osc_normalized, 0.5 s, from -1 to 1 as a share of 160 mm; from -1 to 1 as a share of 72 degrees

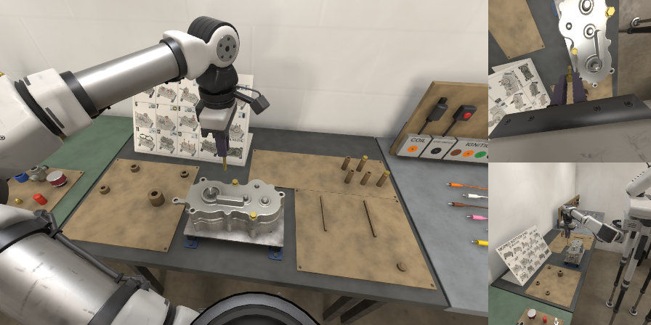R 625 102 1048, 0 -1 -100, -100 6 0, 12. Base. Camera 251 10 1388, 70 8 -71, 12 -99 0

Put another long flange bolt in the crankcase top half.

[-0.092, 0.292, -0.108, 0.000, 0.003, 0.178, 1.00, 0.000, 0.000, 0.000]
